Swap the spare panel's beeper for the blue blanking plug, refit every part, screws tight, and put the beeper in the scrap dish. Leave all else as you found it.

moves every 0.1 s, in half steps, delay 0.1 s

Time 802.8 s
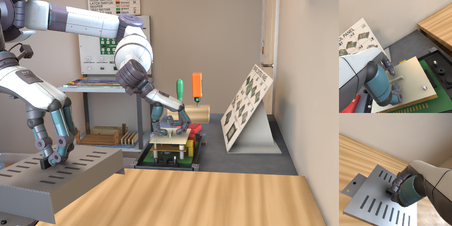C514 R444558417507600498587493450004t521548653i533572654m509573653e305485413 L502599566510599498401510503016t524469632i526420636m509445589e456513678

Lt500501502
Lt500500501
Lt500499501
hold
Lt500499501
Lt500499500
Lt500498500
hold
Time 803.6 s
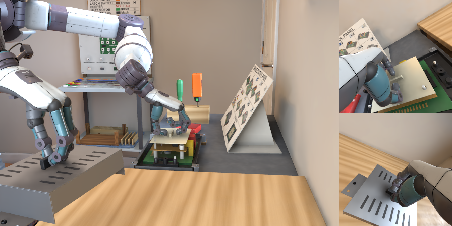C514 R444558418507600498587493450004t521548653i533572654m509573653e305485413 L502599566510599498401510503014t524467633i526420636m509446593e456513678

hold
Lt499500501
L500492500
L500474500e503480503
L500458500t500500501e502472506
L500450500t500499500e501470507
L498460501t500498500e501480507
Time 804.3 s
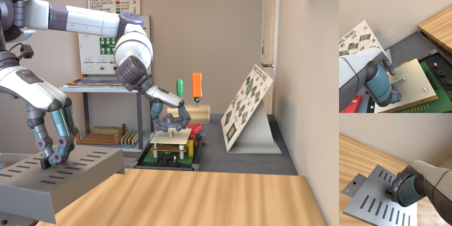C514 R444558417507600498587493450004t521548653i533572654m509573653e305485413 L502595566511599498401511503013t524466633i526420636m509446593e457510679

Lt500497500e501488504
hold
hold
hold
hold
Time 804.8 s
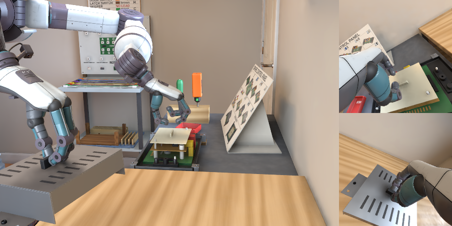C514 R444558417507600498587493450004t521548653i533572654m509573653e305485413 L502590566511599498401511503010t524463634i526420636m509446593e457507680

hold
Lt500502502i500498503m500500502
Lt501510511i500487513m499498516
Lt501527519i500468519m498484541
Lt501538517i504457514m499447556
Lt500540508i506468505m501435544
